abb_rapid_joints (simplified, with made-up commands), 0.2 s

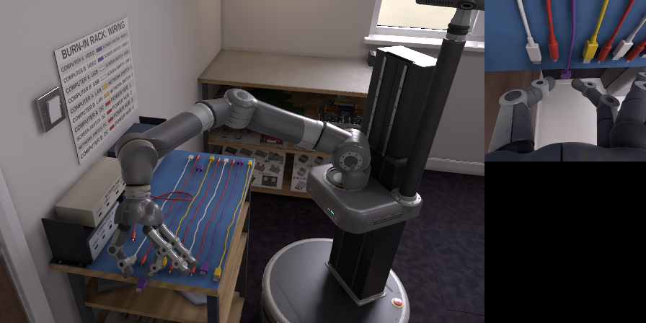R joints 34 70 83 71 -74 79 -137, 767 157 36, 15 46 -88, -85 51 13, 30, tips 0 -31 176, 30 124 157, 0 22 177, -30 124 157. Torso joints 534. Base. Camera 811 856 756, -34 -78 -52, -92 38 3
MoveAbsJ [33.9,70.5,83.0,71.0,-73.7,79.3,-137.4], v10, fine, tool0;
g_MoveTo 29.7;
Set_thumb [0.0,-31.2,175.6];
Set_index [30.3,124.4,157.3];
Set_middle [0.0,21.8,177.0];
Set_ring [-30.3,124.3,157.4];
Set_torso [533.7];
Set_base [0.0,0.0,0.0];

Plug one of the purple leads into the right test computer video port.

MoveAbsJ [34.4,71.0,83.4,71.3,-73.3,78.7,-137.5], v10, fine, tool0;
g_MoveTo 25.2;
Set_thumb [0.0,-28.1,175.4];
Set_index [30.3,124.0,157.2];
Set_middle [0.0,23.9,177.5];
Set_ring [-30.3,124.1,157.1];
